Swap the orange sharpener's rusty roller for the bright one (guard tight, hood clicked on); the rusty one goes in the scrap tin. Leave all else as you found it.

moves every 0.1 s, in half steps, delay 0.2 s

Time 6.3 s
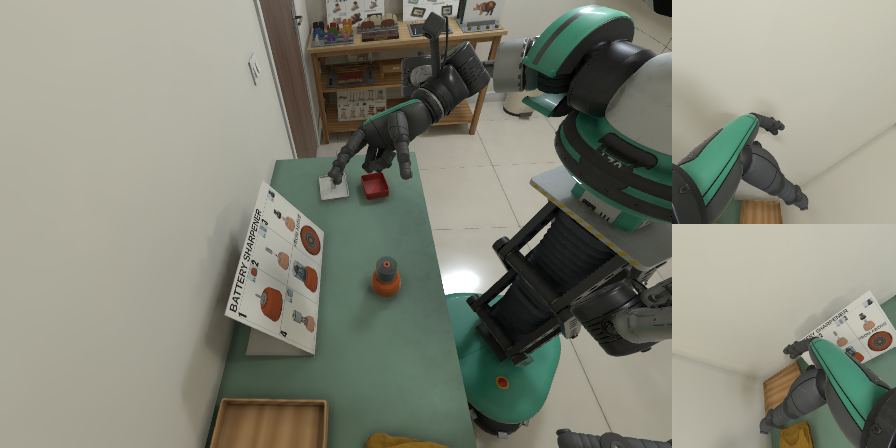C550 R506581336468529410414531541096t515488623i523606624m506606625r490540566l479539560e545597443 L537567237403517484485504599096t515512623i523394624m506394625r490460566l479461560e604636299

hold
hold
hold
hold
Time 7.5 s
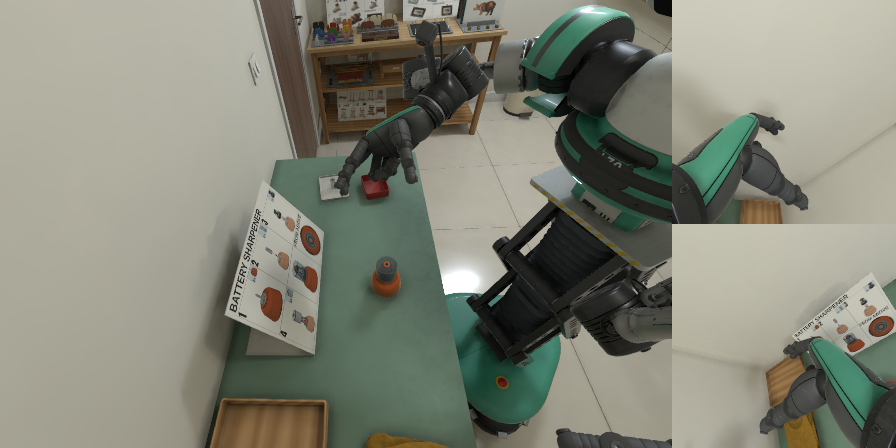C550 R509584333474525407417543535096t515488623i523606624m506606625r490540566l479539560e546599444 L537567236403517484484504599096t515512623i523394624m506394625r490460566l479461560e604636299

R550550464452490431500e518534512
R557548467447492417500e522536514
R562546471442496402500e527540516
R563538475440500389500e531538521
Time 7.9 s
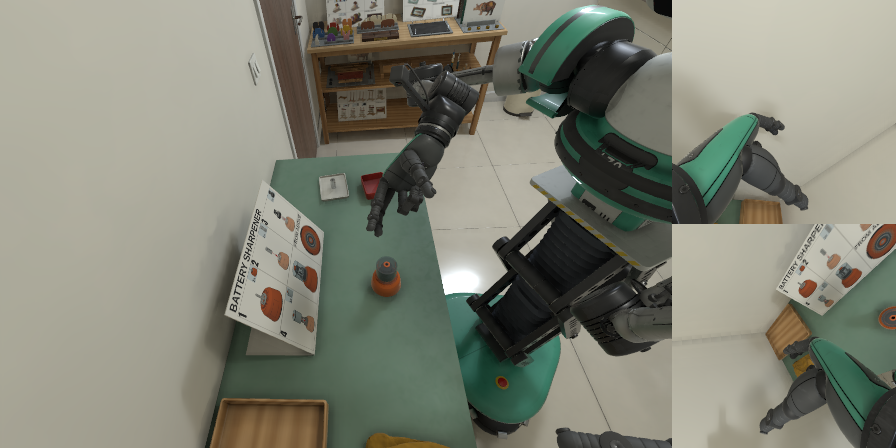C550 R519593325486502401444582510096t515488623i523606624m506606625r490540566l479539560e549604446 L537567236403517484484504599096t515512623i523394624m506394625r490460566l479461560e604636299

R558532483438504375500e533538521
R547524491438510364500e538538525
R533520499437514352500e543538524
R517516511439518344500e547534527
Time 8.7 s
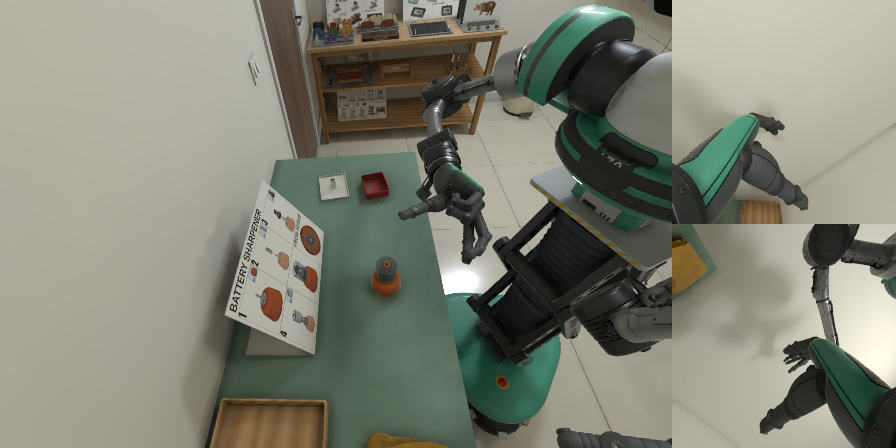C550 R532605324435493424576501435096t515488623i523606624m506606625r490540566l479539560e564619455 L537567236403517484485504599096t515512623i523394624m506394625r490460566l479461560e604636299

R449578560440538345500e554518527
R452596568441544354500e554512527
R457608577443550365500e550506524
R467616584448556376500e546502525
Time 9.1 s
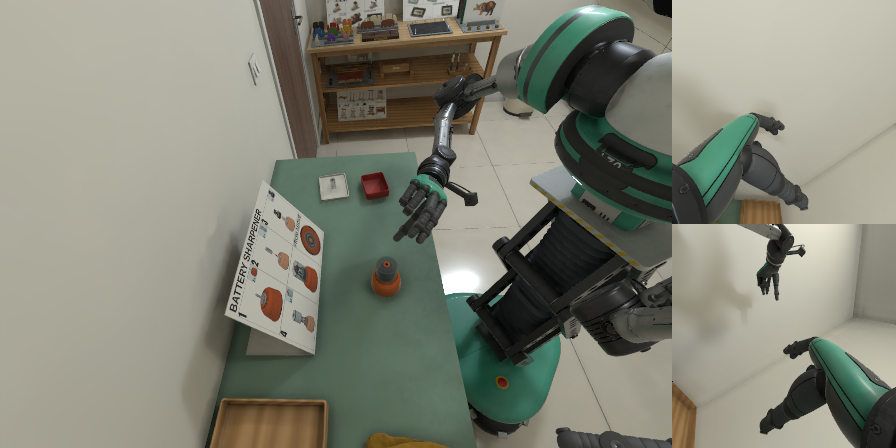C550 R522621336438542433503417445096t515488623i523606624m506606625r490540566l479539560e575624461 L537567236403517484485504599096t515512623i523394624m506394625r490460566l479461560e604636299

R481624587454558389500e542500523
R494622588461560401500e538498520
R506614585468558416500e533494517
R517602580475554430500e527494516
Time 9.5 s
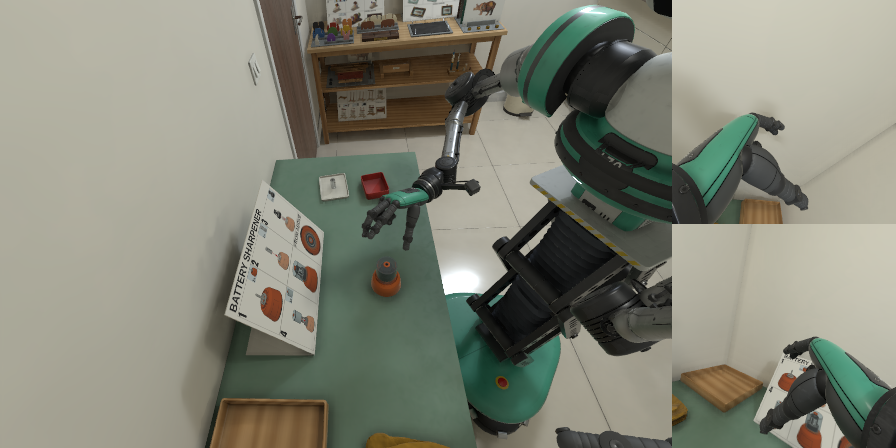C550 R518646353460563433420440492096t515488623i523606624m506606625r490540566l479539560e585624466 L537567236403517484485504599096t515512623i523394624m506394625r490460566l479461560e604636299

R523586571481548443500e522494512
R524570558489542455500e518498509
R520552544492532467500e513498506
R514534529496520479500e508498504
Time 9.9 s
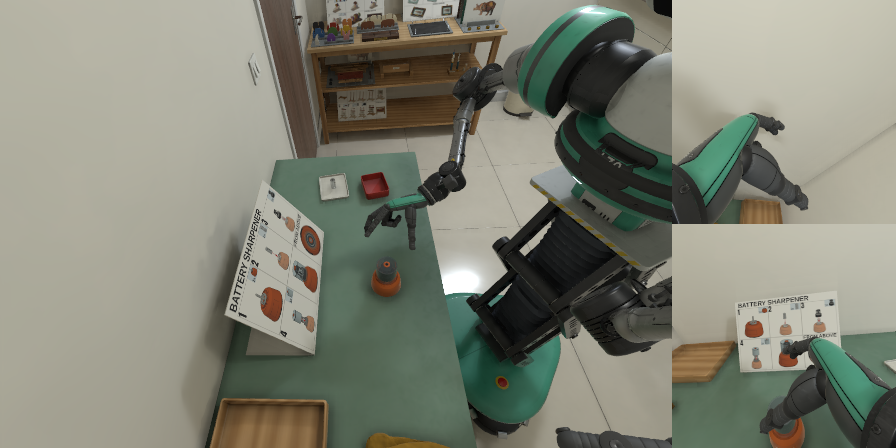C550 R522667369467568434406486532096t515488623i523606624m506606625r490540566l479539560e592623470 L537567236403517484484504599096t515512623i523394624m506394625r490460566l479461560e604636299

R507516514499510488500
R503504505
hold
R500500500
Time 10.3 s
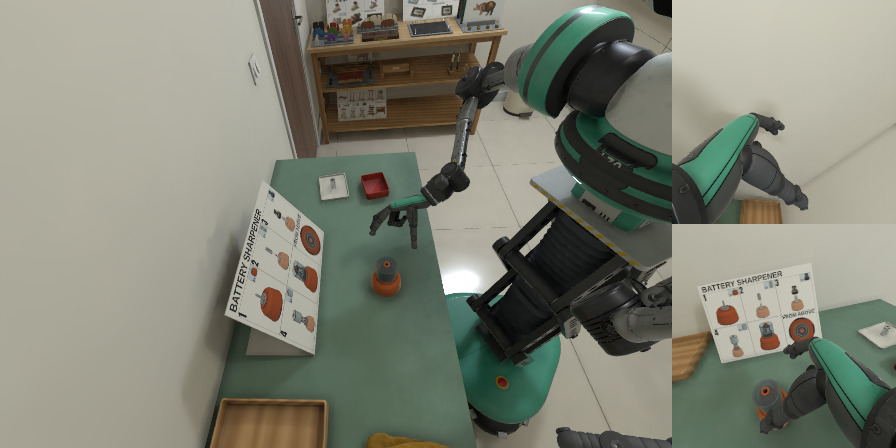C550 R524673375469571437411500545096t515488623i523606624m506606625r490540566l479539560e594623471 L537567236403517484484504599096t515512623i523394624m506394625r490460566l479461560e604636299

hold
L499506506500502500500e509506496
L499522517499506498500e528520488
L499542532498510497500e555534478
L497564550498516494500e583548469
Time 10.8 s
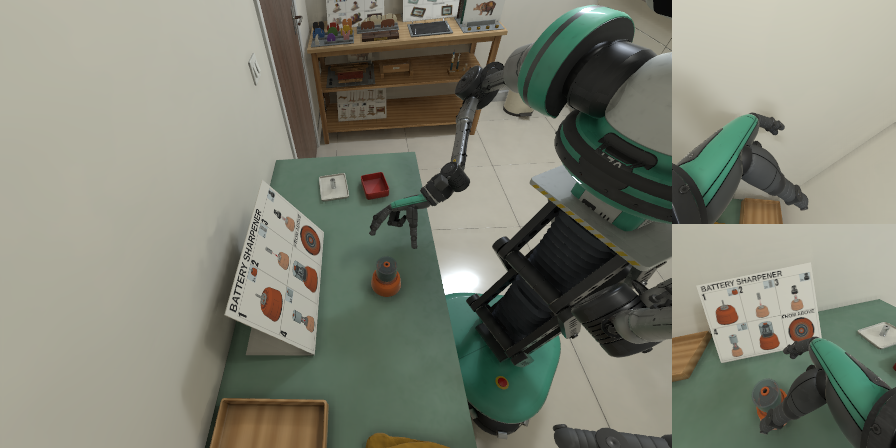C550 R524673375469571437411500545096t515488623i523606624m506606625r490540566l479539560e593623471 L537568237403517485486504599096t515512623i523394624m506394625r490460566l479461560e605637299

L496578563497522492500e605548456
L496588573496526491500e625538443
L495594578498528489500e625526453
L493596579498528489500e605522488
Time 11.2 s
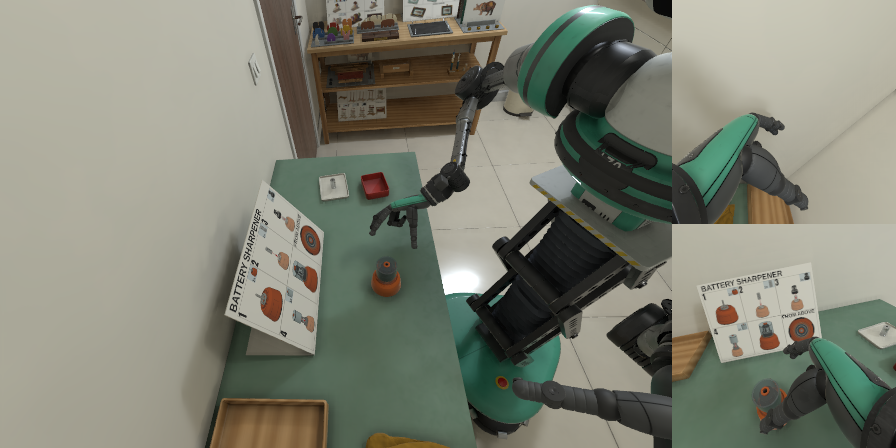C550 R524673375469571437411500545096t515488623i523606624m506606625r490540566l479539560e593623471 L536582249402522497498506600096t515512623i523394624m506394625r490460566l479461560e621646293

L493598579496528491500e587520514
L493596579496528491500e578516520
L493594579496528491500e572508517
L492594578496528491500e564502513
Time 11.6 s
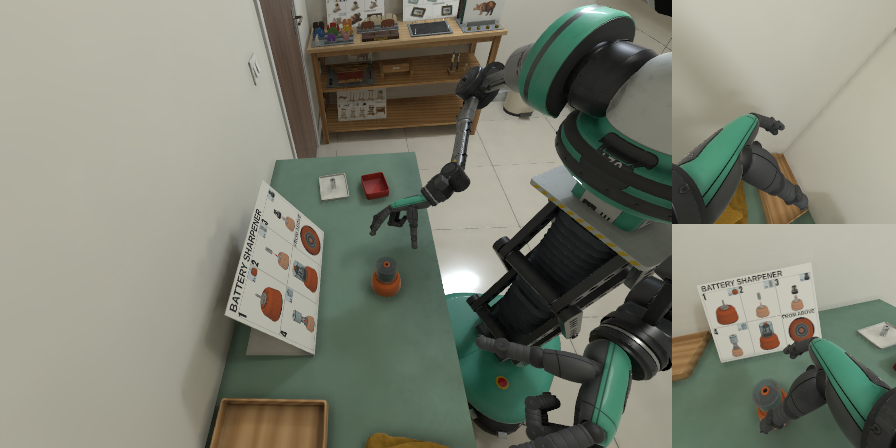C550 R524673375469571437411500545096t515488623i523606624m506606625r490540566l479539560e594623470 L535603266406529515518509598096t515512623i523394624m506394625r490460566l479461560e644651289

L492594578498528489500e554500509
L493594577499526491500e547498505
L492594578497526492500
L493596579496528491500
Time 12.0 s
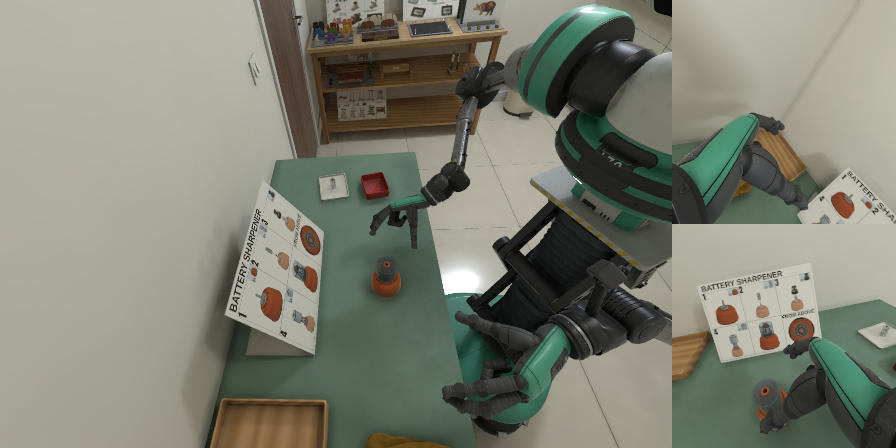C550 R524673375469571437411500545096t515488623i523606624m506606625r490540566l479539560e593622470 L534623284413536533538509592096t515512623i523394624m506394625r490460566l479461560e657652292

L493594579496528491500
L492594578496526491500
L492594578496526491500
L490594579496526491500e489496483
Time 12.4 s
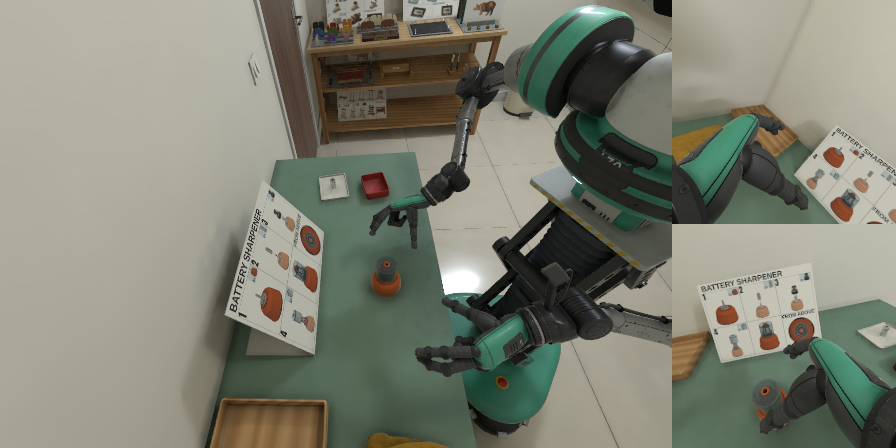C550 R524673375469571437411500545096t515488623i523606624m506606625r490540566l479539560e593623470 L532644302423543548556508583096t515512623i523394624m506394625r490460566l479461560e664652293

L490594579498526489500e481498482
L492594578496526491500
L490592579496528491500
L490592579496528491500
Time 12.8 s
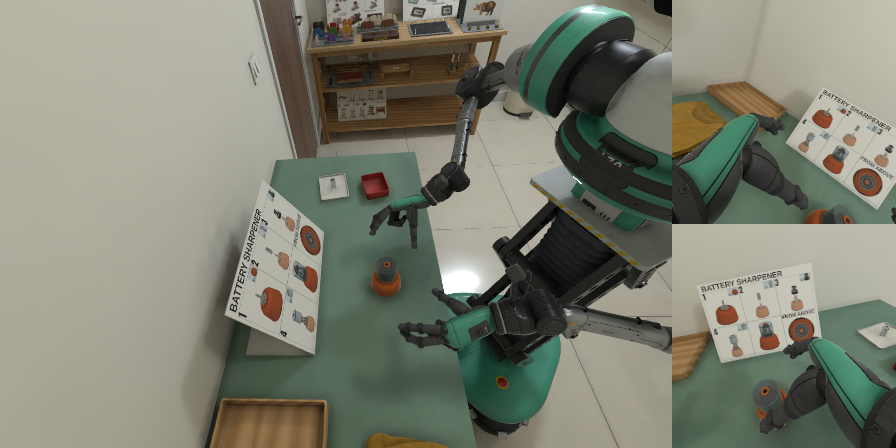C550 R524673375469571437411500545096t515488623i523606624m506606625r490540566l479539560e594622470 L531665319437549560571506570096t515512623i523394624m506394625r490460566l479461560e662651291

L491590576496526491500
L490584572496524491500
L491570559496520491500
L493550540497514495500
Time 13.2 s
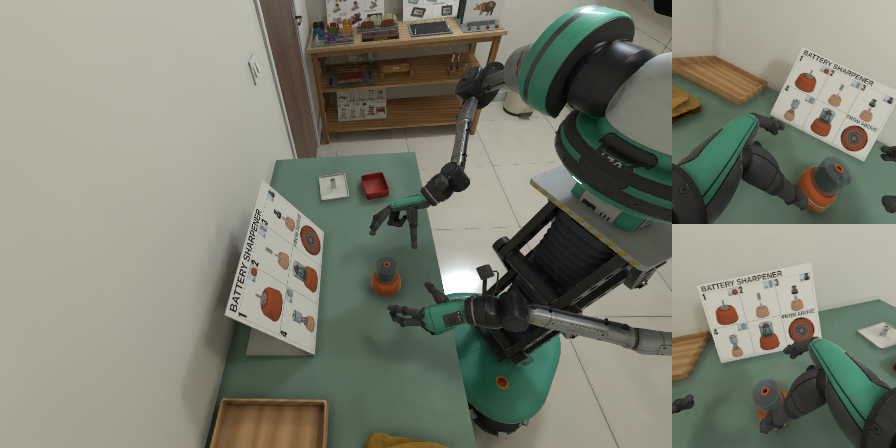C550 R524673375469571437411500545096t515488623i523606624m506606625r490540566l479539560e593623470 L530685336453554569584502555096t515512623i523394624m506394625r490460566l479461560e654652290

L495528525498508497500
L498512511499504498500
hold
hold
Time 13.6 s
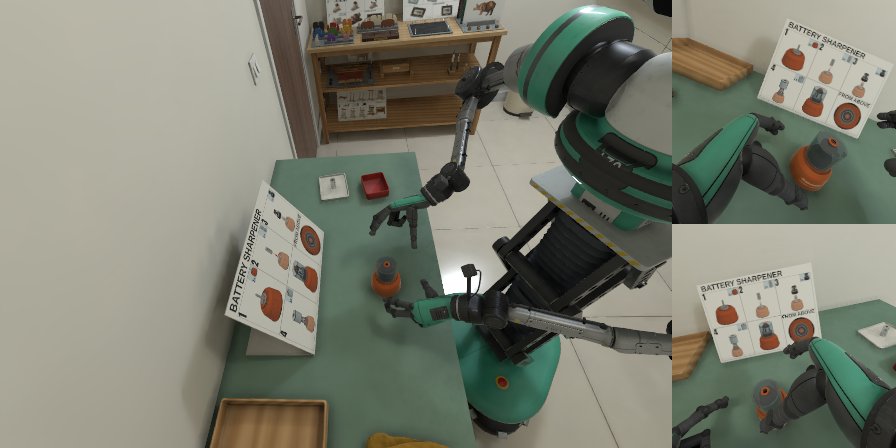C550 R524673375469571437411500545096t515488623i523606624m506606625r490540566l479539560e593623470 L529695344462557572588500547096t515512623i523394624m506394625r490460566l479461560e647652291

hold
hold
L499498498
hold
hold
L500498500
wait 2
R498514494t500505501i500492501m500495500 L492512510
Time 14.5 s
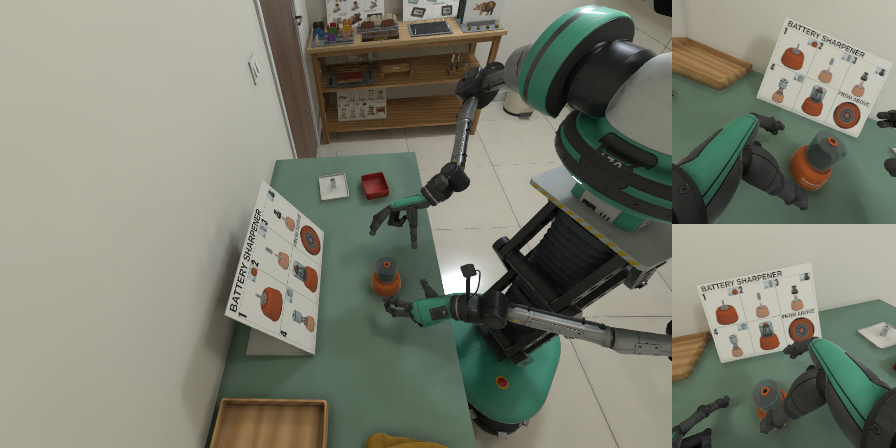C550 R524673375469571437411500545096t515488623i523606624m506606625r490540566l479539560e593623470 L529695344462557572588500547096t515512623i523394624m506394625r490460566l479461560e646652290

R495530489t500510501i500487501m500489500 L486526522
R492546484t500508501i500493501m500488500 L477538534
R489554481t500506500i501495500m500495500 L473544539
R490552478t500501500i501500500e505538468 L475542538
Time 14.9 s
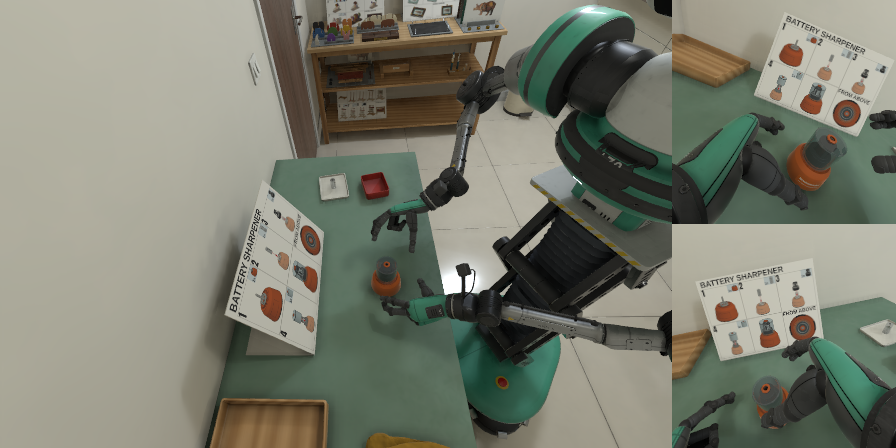C550 R524677373469571437410500545086t515495624i523595625m506598625r490540566l479539560e594625469 L527698347462557573588500547096t515512623i523394624m506394625r490460566l479461560e644652293

R488542479t500509501i500495500m500497500r500500499l500500499e501530468 L479532533
R490534478t500503500i500499500m500498500r500501500l501500500e499528469 L482528531
R489530476t500508501i500497500m500497500r500500499e499526469 L482524531
R490526478t500515500i499493500m500492500r500500497l500500498e498524472 L486524529
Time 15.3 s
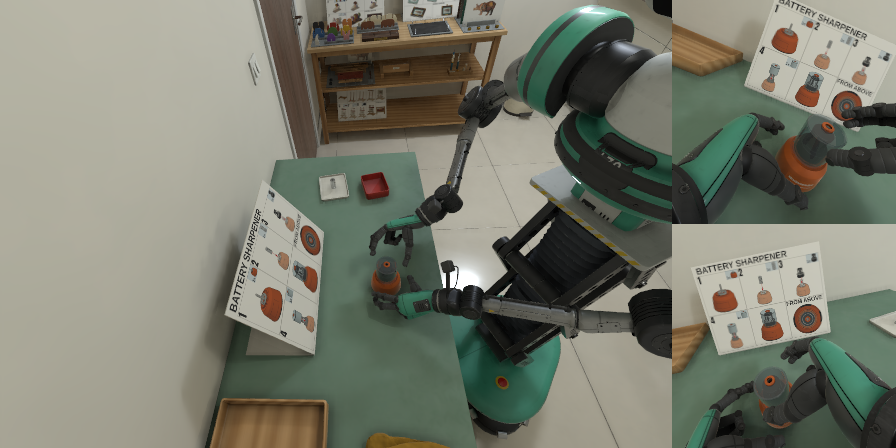C550 R521688368469571437410500545076t515502625i524592626m506594625r490540566l478539559e596633462 L521706355462557573589500547096t515512623i523394624m506394625r490460566l479461560e637653302

R491520482t500498500i500501500m500499500r499500500l499500500e499518477 L488518525
R493512490t500493499m500502500r500500501l500500501e498510487 L493512514
Rt500490499e498504494
Rt500496500
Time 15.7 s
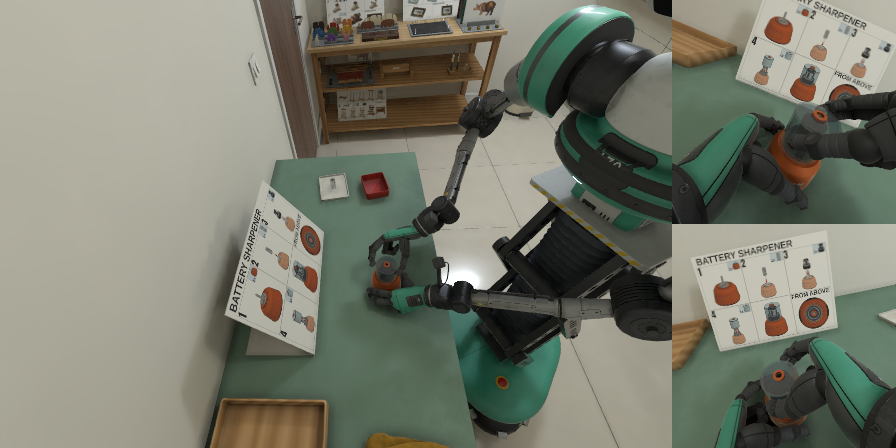C550 R519693364469571437410500544067t515507625i523589626m506590625r490540565l478539559e595638456 L519711361462557573588500547096t515512623i523394624m506394625r490460566l479461560e632652310

Rt500499500
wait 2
Rt500504500i500496500m500495500 Lt500495501i500508501m500505500
hold
Rt500504500m500495500 Lt500496501i500507500m500505500
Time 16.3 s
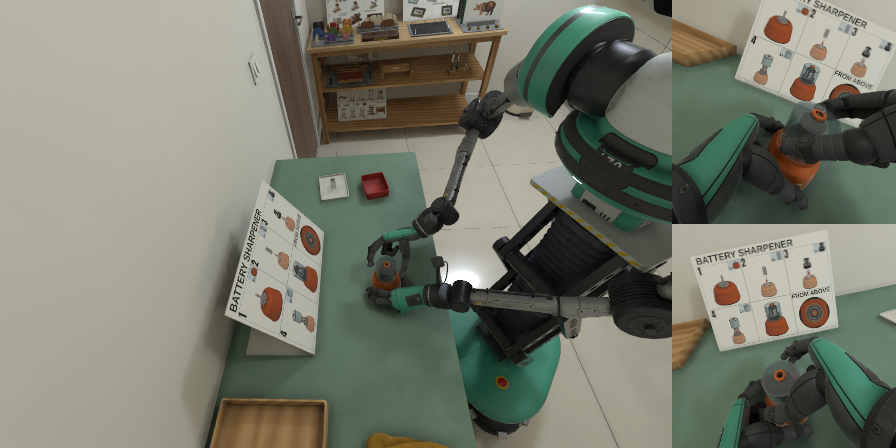C550 R519693364469571437410500545076t515501625i524592626m506592625r490540566l479539560e595639455 L518711361462557572588500547096t515512623i523394624m506394625r490460566l479461560e631652311

Rt500504500i500496500m500495500 Lt500494500i501505500m500505500
Rt500504500m500495500 Lt500494500i501505500m500505500
Rt500504500i500496500m500495500 Lt500495500i500506500m500505500
Rt500504500i500496500m500495500 Lt500501500i500501500m500505500
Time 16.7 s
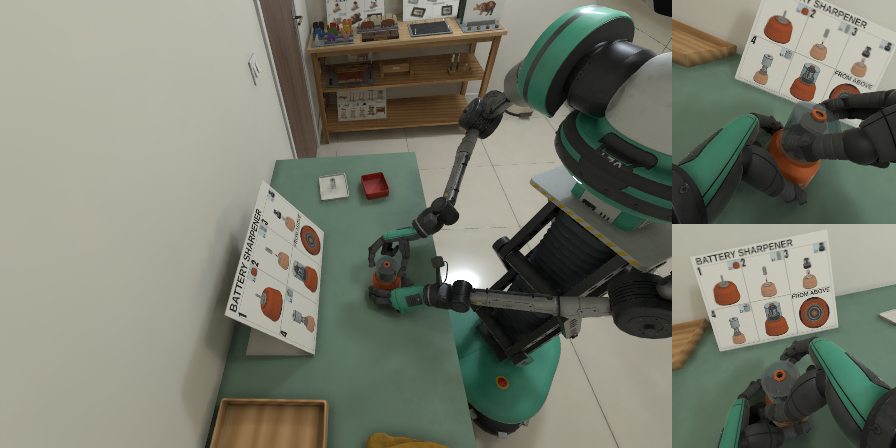C550 R519693364469571437410500545066t515506625i524588626m506586625r490540566l479539560e595639455 L518711361462557572588500547089t515506624i523404625m506400625r490460566l479461560e631652311

Rt500504500i500496500m500495500 Lm500505500
Rt500504500i500496500m500495500 Lt500491501i500505500m500502500
Rt500499500i500495500m501500500 Lt500475501i499512501m500509500r500500498l500499498
Ri500495500m500501500 Lt501462499i499518500m500516499r500500497l500500497
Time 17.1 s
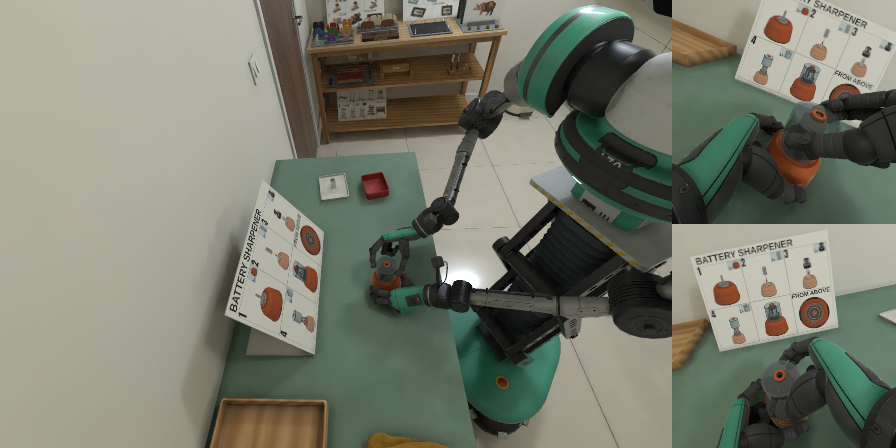C550 R519693364469571437410500545056t515510625i524582626m506580626r490540566l479539560e595639455 L518711361462557572588500547085t515505624i524407625m506405625r490460566l479461560e631652311

Ri500495500 Lt502459497i498520500m500519498r500500497
Rt500507500m500495499l500500499 Li498521500m500519498r500500497l501500497
Rt501522497i499490498m500488497r500500497l500500498 Lr500500497
R502500499t502534493i498484496m500483495l501500497 L500500500r500500497l501499498
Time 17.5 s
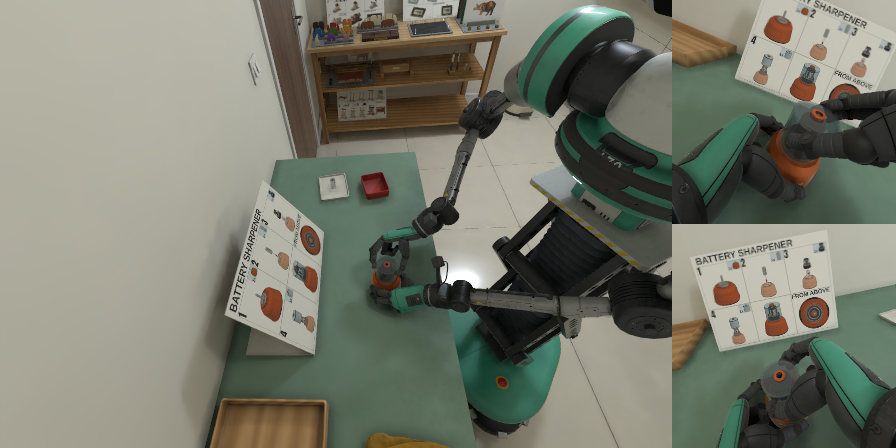C550 R519693364469571437411500545056t515509625i524578626m506581626r490540566l479539560e595639455 L518711361462557572588500547080t515502624i524408625m506406625r490460563l479461557e631652311

Rt502536492i498482496m499482495r500500497 Lr500500497l500500498
Rt502537491i498480496m499480495r500500497l501500497
Rt502536491r500500497 Lr500499497l500500498
Rr500500497l500500498
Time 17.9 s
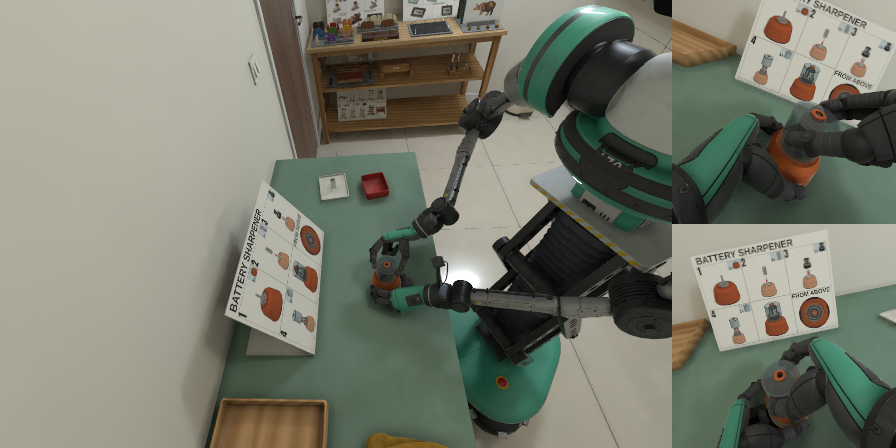C550 R519693364469571437410500545051t515512625i524577625m506579625r490540563l479539557e595639455 L518711361462557573588500547080t515502625i524408625m506406625r491460560l479461554e631652311

Rr500500497l500500498
Lr499499499l500499499
R500494500r500501498l500501498
R500486500
R500474500 Lt501460497i499521499r500498499l500499499
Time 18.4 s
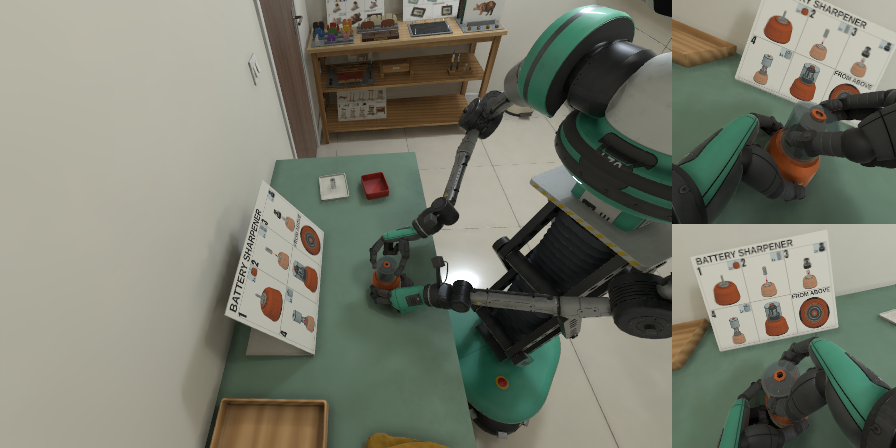C550 R519693364469571437410500545051t515513625i524577625m506579625r491540559l479539553e595639455 L518711361462557573588500547080t515502625i524408625m506406625r490459557l479460552e631652311

R501468502r499501499l500501499
R500460500
R499450498e487484513
R502446499r500501499l500501499e484482516
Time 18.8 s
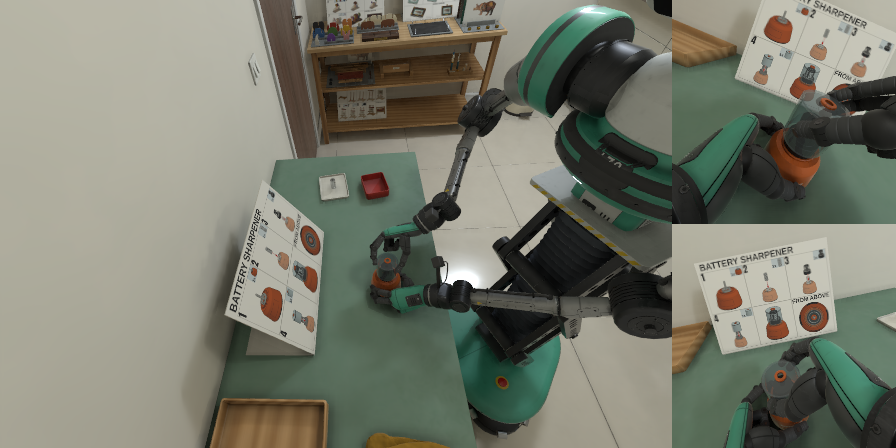C550 R519688364469571437411500545051t515512625i524577625m506579625r490541557l479541552e595637457 L518711361462557572588500547080t515502625i524408625m506406625r490457556l478459551e631652311

R502444499e486482514
R503446508500502500500e489482517
R506446520498506501500
R514456543500512500500
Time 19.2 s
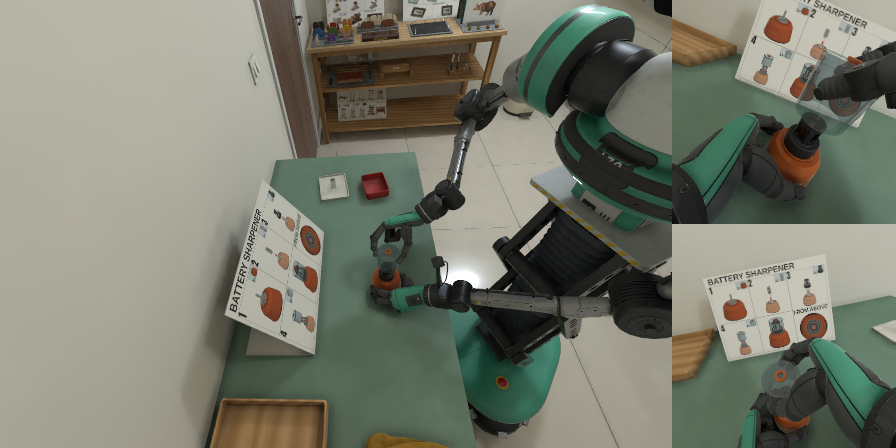C550 R519676364468571437411500545051t515512625i524577625m506579625r490542556l478542551e592634460 L518711361462557573588500547080t515502625i524408625m506406625r490457556l478459551e631652311

R521466570501518502500
R526494589500522500500e527446552
R528530592500524500500e533452545
R523560581500524500500e537474526
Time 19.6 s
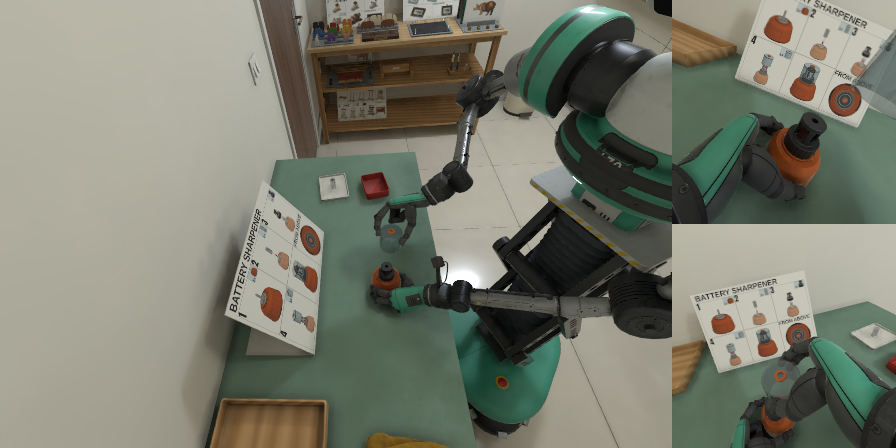C550 R522668375462571441416500554051t515512625i524577625m506579625r490542556l478542551e594627467 L518711361462557573588500547080t515502625i524408625m506406625r490457556l478459551e631652311

R518580563499520503500e538500506
R512592543501514502500
R508596526500506500500
R503592512
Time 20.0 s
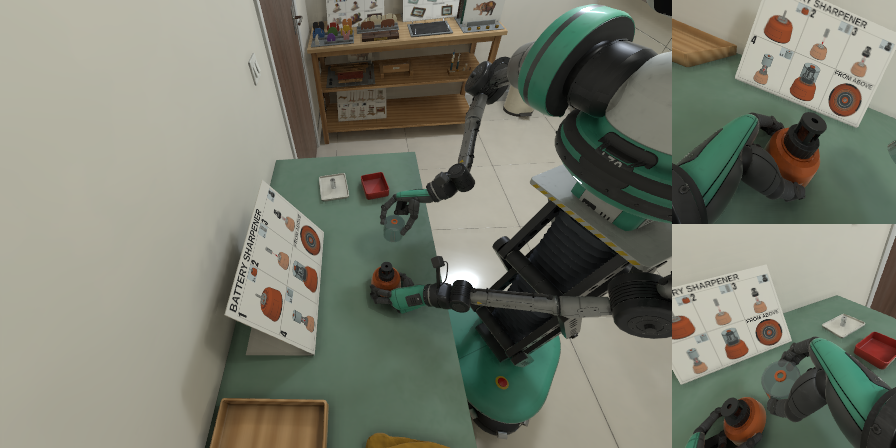C550 R527681391453570447425499566051t515512625i524577625m506579625r490542556l478542551e601621473 L518711361462557573588500547080t515502625i524408625m506406625r490457556l478459551e631651311

R501586504e514538471
R501568502e507532474
R500546500e505522482
R500530500e504514488
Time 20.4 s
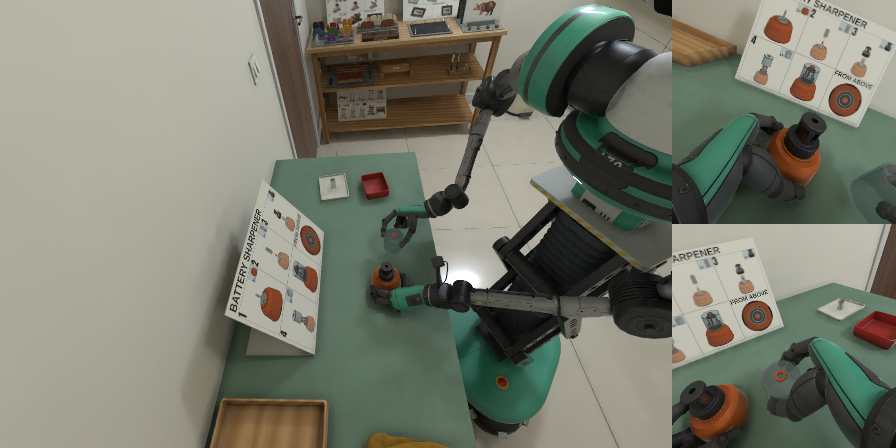C550 R527700393452570447426500567051t515512625i524577625m506579625r490542556l478542551e606629468 L518711361462557572588500547080t515502625i524408625m506406625r490457556l478459551e631651311

R500520500
R501512502
R500506500
hold
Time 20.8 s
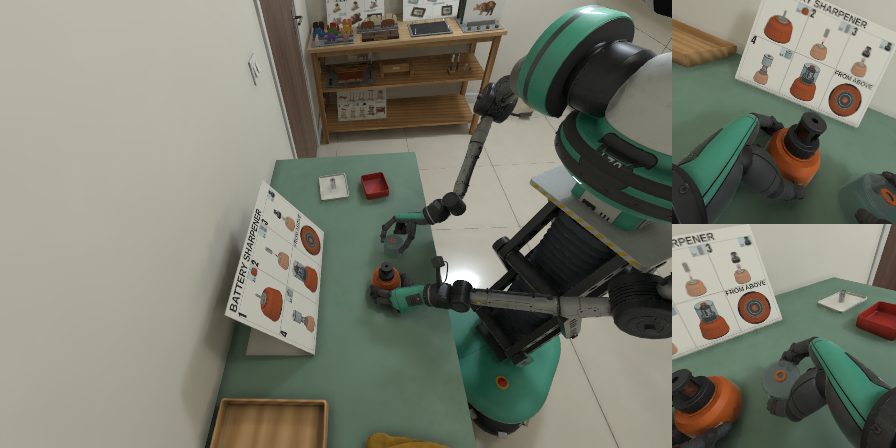C550 R528706393452570447426500567051t515512625i524577625m506579625r490542556l478542551e607633465 L518711361462557572588500547080t515502625i524408625m506406625r490457556l478459551e631652311

hold
R501500502
Rt501519498i499490499m500490498 Lt502456495i498523499m500521498
Rt499500500i500500501m500499500 Lt502455495
Rt500499500i500501500m500501500 Li498524499
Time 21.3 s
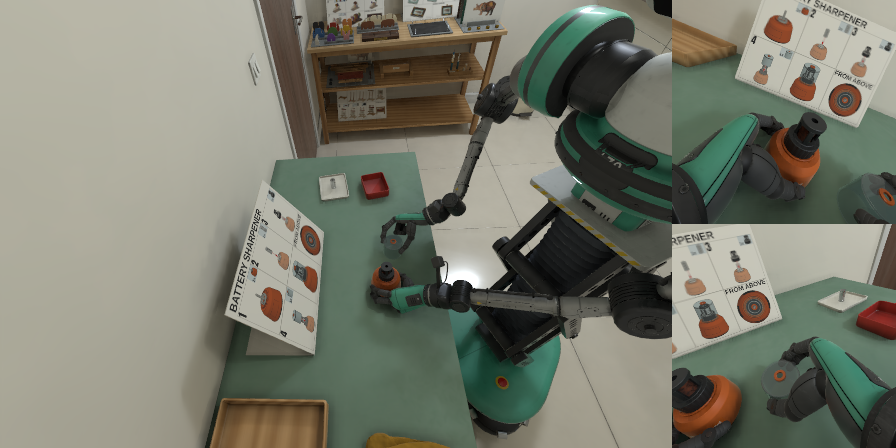C550 R528707394452570447426500567051t515512625i524577625m506579625r490542556l478542551e607633464 L518711361462557573588500547080t515502625i524408625m506406625r490457556l478459551e631652311

Rt500499500i500501500m500502500
Rt500499500i500502499m500502500
Rt500498500i500502500m500502500
Rt500494500i500508500m500507500r500500503l500499503
Rt500497500i500506500m500505500r500499504
Rt500499500r500497505l501498506
Rt499502500r500499505l500499503
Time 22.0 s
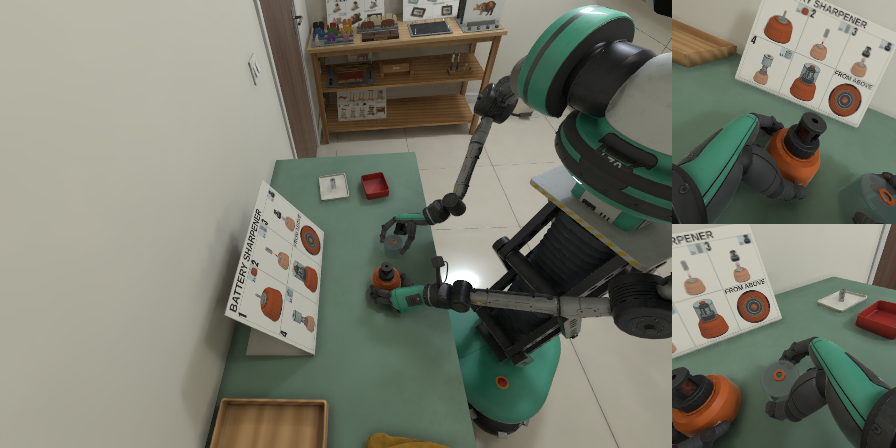C550 R528707394452571447426500567061t516507625i524582626m506584626r490542557l478542552e607633464 L518711361462557573588500547080t515502625i524408625m506406625r490457556l478459551e631652311

R500490500r500500504l500500503
R500474500r500501503l500500502
R500452500r500500502
R500432500r500500502e487468528
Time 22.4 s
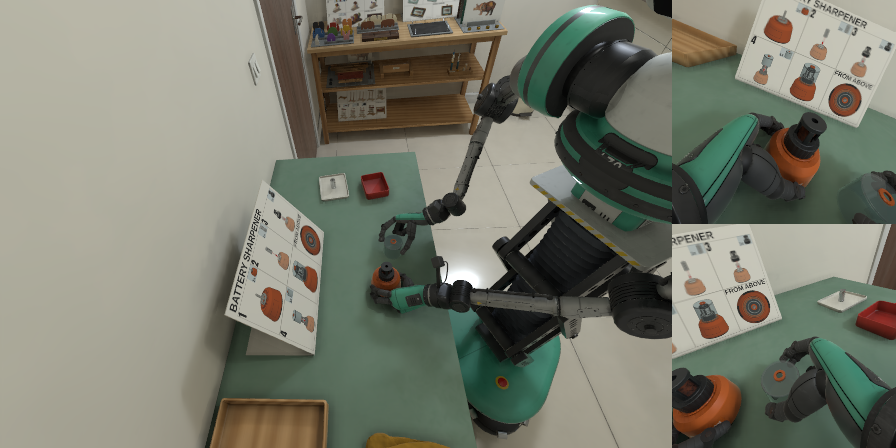C550 R528706394452570447426500567065t515507625i524586626m506587626r490540563l478540557e607633465 L518711361462557573588500547080t515502625i524408625m506406625r490457556l478459551e631652311

R497424492503500498500l500500501e478468524
R495424482509500492500
R489430466517498486500t500503500i500496500m501496500l501499501
R485440452524498479500
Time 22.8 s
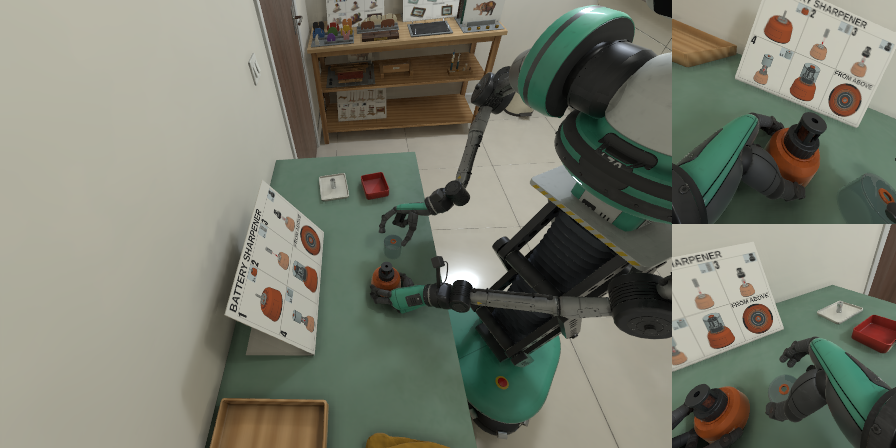C550 R528693393453571448426500567064t515507625i524586626m506587626r490540566l478540558e605627470 L518711361462557572588500547080t515502625i524408625m506406625r490457556l478459551e631652311

R483450442530498473500t500503500
R482458437533496471500
R482472437533496471500t501509499i499495500m499495499r500500498l500500499e433556407
R481488438533496471500t500500499i500499500m500499500r499500500l500500501
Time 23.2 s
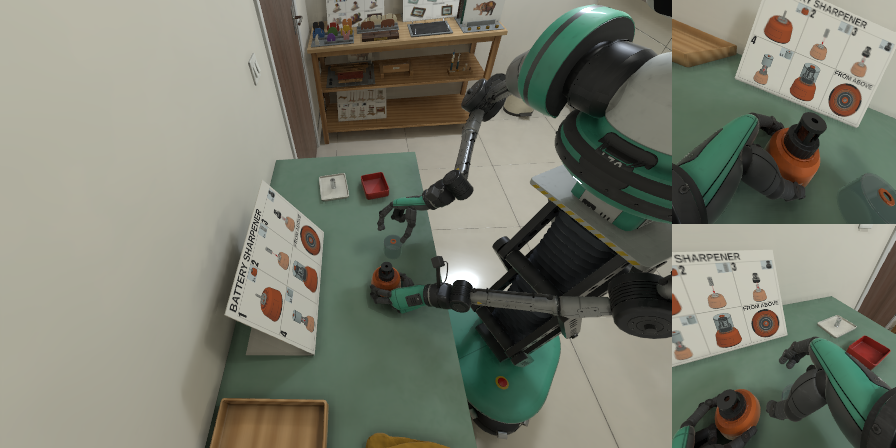C550 R525681385464585461425499567058t515510625i524583626m507583626r490540566l479539559e597632463 L518711361462557572588500547080t515502625i524408625m506406625r490457556l478459551e631652311

R481502438532496472500t500499500i500501500m500501500r500500501l500500501
R482514437532496472500r500500501
R484518443529496476500
R487514456524498482500
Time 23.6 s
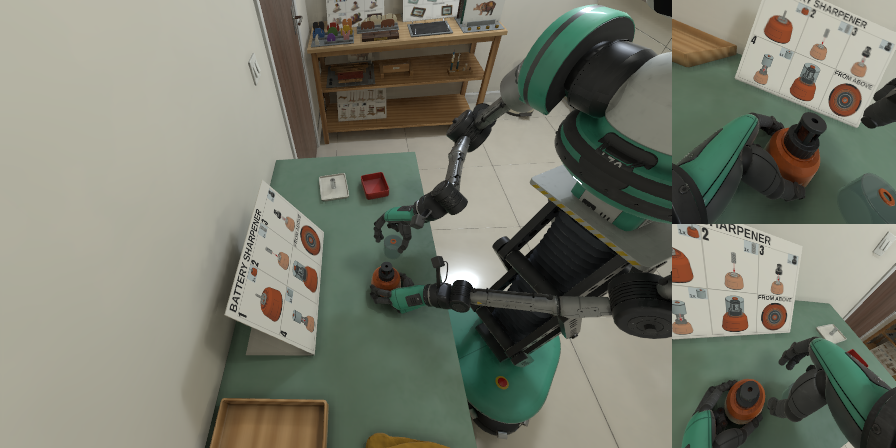C550 R522678373485597482423499564054t515512624i524581626m506581625r490540566l479539560e583642442 L518711361462557572588500547080t515502625i524408625m506406625r490457556l478459551e631652311

R492510474516500487500
R496504491
hold
hold
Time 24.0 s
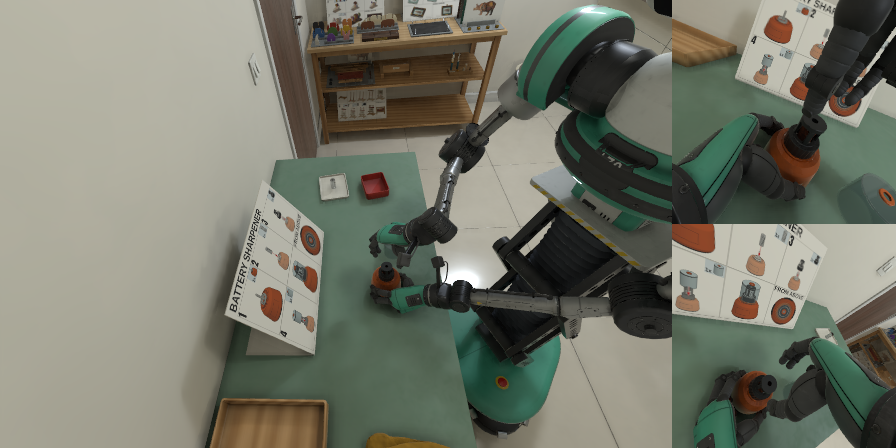C550 R519682364499600500422499563056t515511625i524582626m507582625r490540566l479539560e575644425 L518711361462557573588500547080t515502625i524408625m506406625r490457556l478459551e631652311

hold
R500516500
R498534501
R498548501
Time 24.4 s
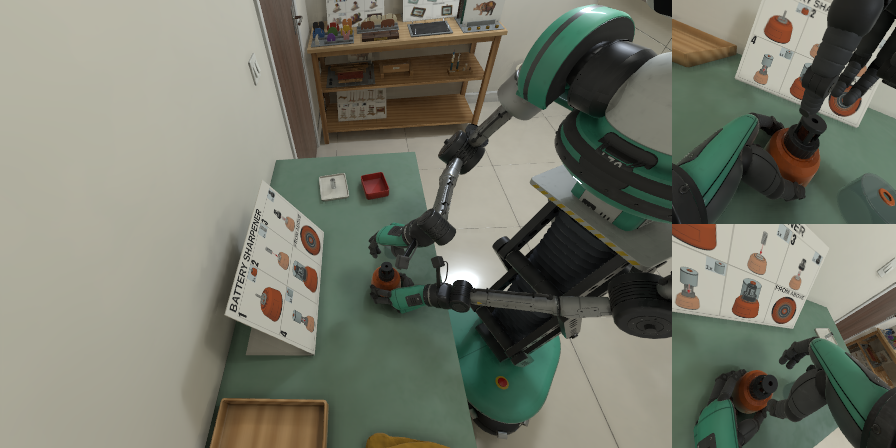C550 R519682364500600500422500563056t515511625i524582626m507582625r490540566l479539560e575644424 L518711361462557572588500547080t515502625i524408625m506406625r490457556l478459551e631652311

R498552501
R500550500e506502501
R500544500
R498532501
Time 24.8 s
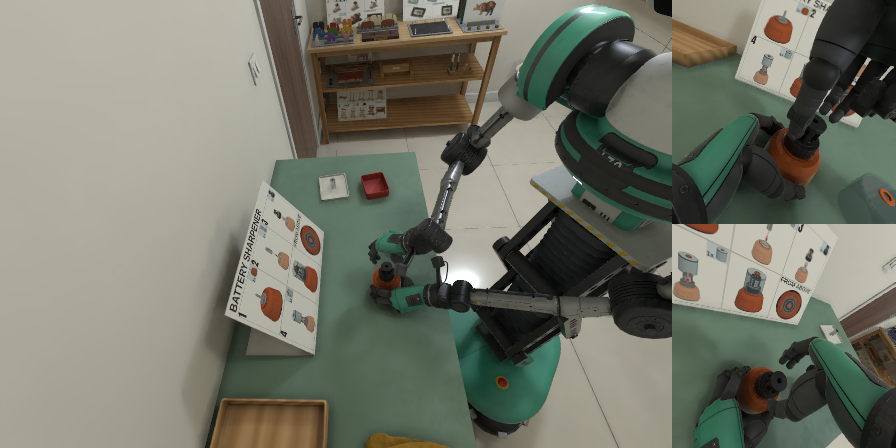C550 R519691364500600500422500563056t515511625i524582626m507582625r490540566l479539560e577645424 L518711361462557572588500547080t515502625i524408625m506406625r490457556l478459551e631652311

R500522500
hold
R500502500
hold
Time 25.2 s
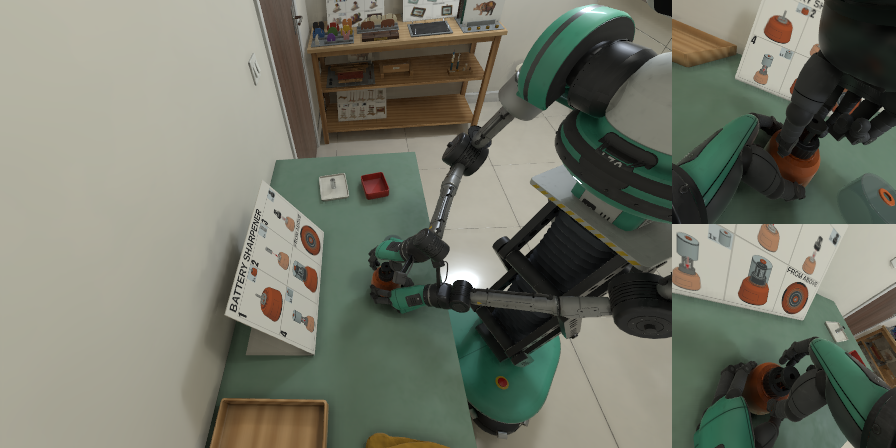C550 R519698364500600500422500563056t515511625i524582626m507582625r490540566l479539560e578646424 L518711361462557572588500547080t515502625i524408625m506406625r490457556l478459551e631651311

Rt500506500i500495500m500495500
hold
Ri500495500m500495500
Rt500504500i500495500m500495500
Rt500504500i500495500m500495500
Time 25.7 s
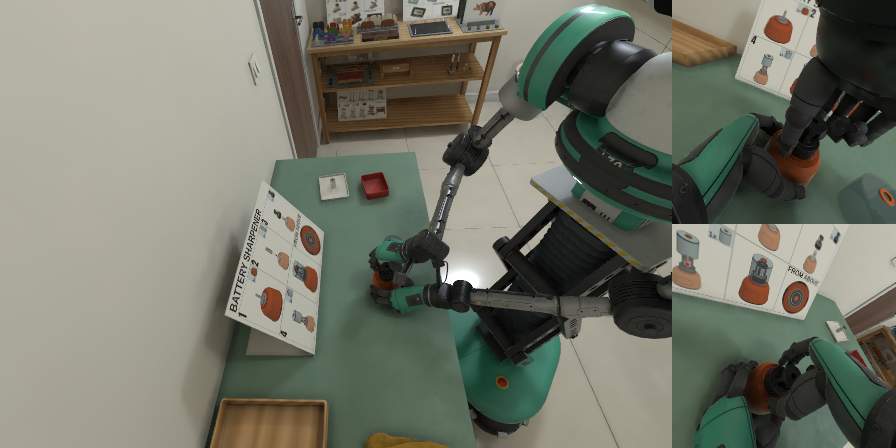C550 R519699364500600500422500563048t515515625i524578626m507579625r490540566l479539560e578646424 L518711361462557572588500547080t515502625i524408625m506406625r490457556l478459551e631651311

Rt500504500i500494500m500495500
Rt500499500i500494500m500495500
Rt500508499i500496499m500496499r500500499l500500499
Rt502523494i499490497m499491496r500500497l500500497
Rt503537488i498484495m499485494l501500497
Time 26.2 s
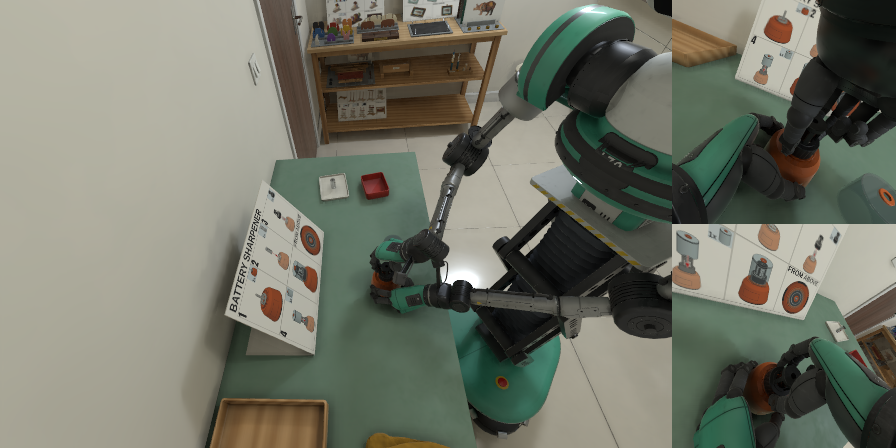C550 R519699364500600500422500563040t515517625i524572626m507573626r490540566l479539560e578646424 L518711361462557572588500547080t515502625i524408625m506406625r490457556l478459551e631651311

Rt504538487i498482495m499483494r500500497
Rt504538486i498480494m500481493r500500497l501501497
hold
Rr500500497l500500498
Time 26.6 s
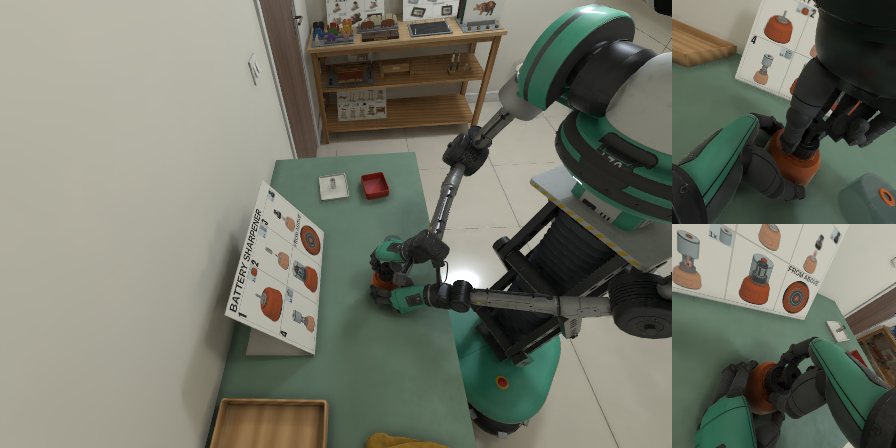C550 R519699364500600500422500563036t515521624i524572625m506572625r490540563l479539557e578646424 L518711361462557573588500547080t515502625i524408625m506406625r490457556l478459551e631651311

Rr500500497l500500498
hold
Rr500501497l500501498
hold
hold
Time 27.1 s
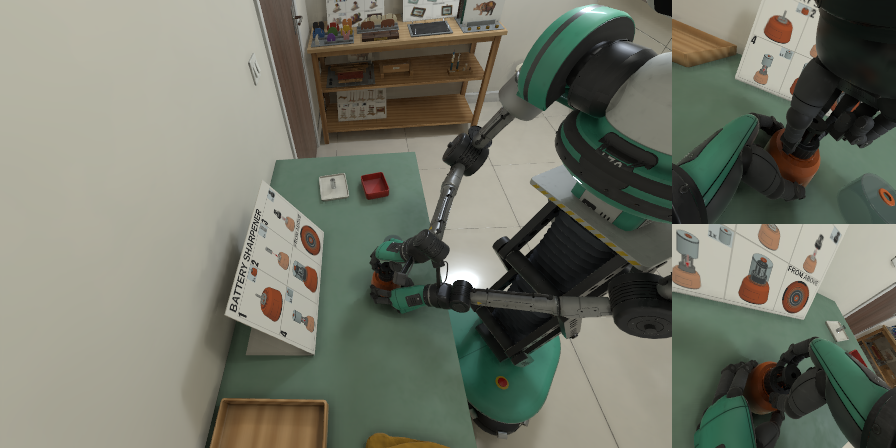C550 R519699364500600500422500563036t516521624i525571625m507572625r490540559l479540553e578646424 L518711361462557573588500547080t515502625i524408625m506406625r490457556l478459551e631651311

R500498500500486500500r499501499l500501499
R500498500500472500500
R499498498500464500500
R499498498500460500500t500538486i497480494r500502499
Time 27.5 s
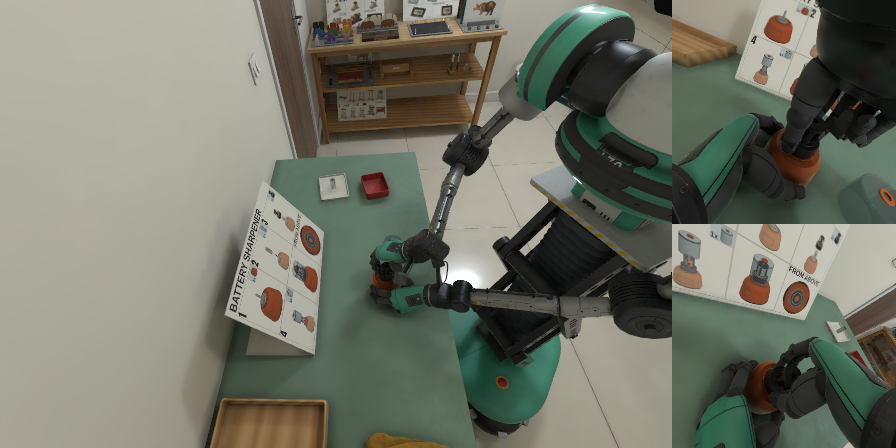C550 R519699364500600500420500560036t516521624i525571625m507572625r490541557l478541552e578646425 L518711361462557573588500547080t515502625i524408625m506406625r490457556l478459551e631651311

R499498498498452501500
R499498498498440501500e489472563
R499498498500424500500t498538486m499483494
R500498500500410500500
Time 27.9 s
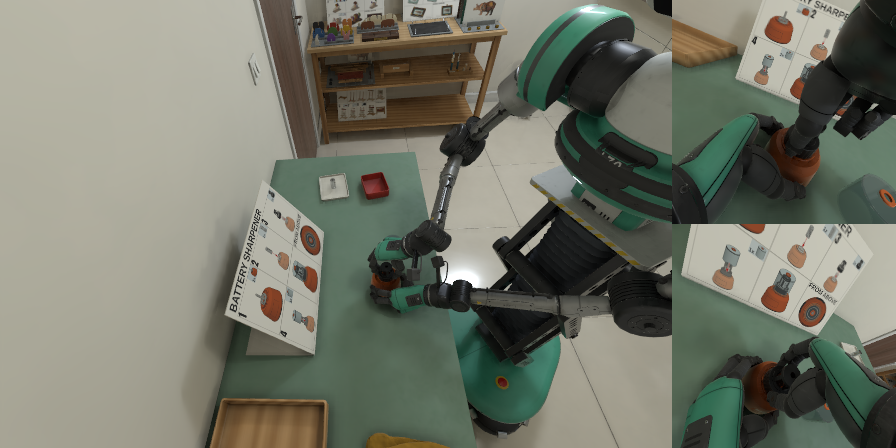C550 R519699364500600500406500535036t519521624i524572625m506571625r490543556l478542551e577643433 L518711361461557572588500547080t516502625i524408625m506406625r490457556l478459551e631651312

R498498501500400500500e473434578
R498498501500396500500
R499498503499398498500
R499498503497404499500
